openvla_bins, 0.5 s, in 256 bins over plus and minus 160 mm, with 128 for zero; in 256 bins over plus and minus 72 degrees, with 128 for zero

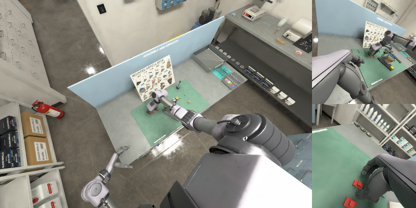R -32 67 970, 0 41 91, -83 50 -23, 42, tips 15 18 124, 23 75 126, 5 75 126, -11 40 66, -27 38 59. L -165 325 641, 82 8 57, 32 76 -57, 96, tips 15 12 123, 26 -105 124, 5 -106 125, -16 -106 122, -40 -102 103. Base. Head -48 66. Camera 962, 0 -41 -91

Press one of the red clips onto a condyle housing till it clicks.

128 134 139 128 128 128 72 128 132 128 128 125 128 128 125 128 128 128 128 128 128 128 128 128 128 128 128 128 255 128 128 128 128 128 128 128 128 128 128 128 128 128 128 128 128 128 128 128 128
